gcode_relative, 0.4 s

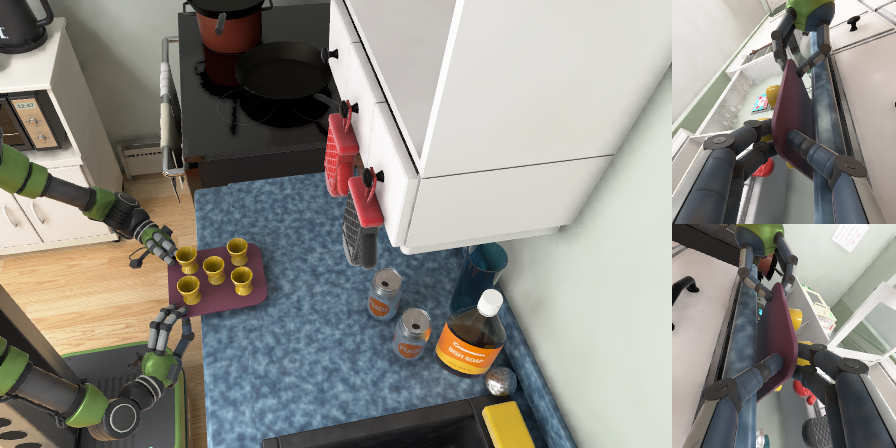R 364 -89 15, 42 84 34, -50 -10 86, 3, tips 0 -9 144, 12 16 146, -12 6 146. L 361 51 16, 46 -82 35, 50 -8 -86, 3, tips 0 11 144, 12 -14 147, -12 -5 145. Camera 532 -691 1001, 16 61 -77, 98 -21 4

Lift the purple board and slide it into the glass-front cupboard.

T1 G91 G1 X2.2 Y-0.1 Z15.3 A0.0 B0.0 C0.0 S0.0
T2 G91 G1 X2.3 Y0.1 Z15.8 A0.0 B0.0 C0.0 S0.0
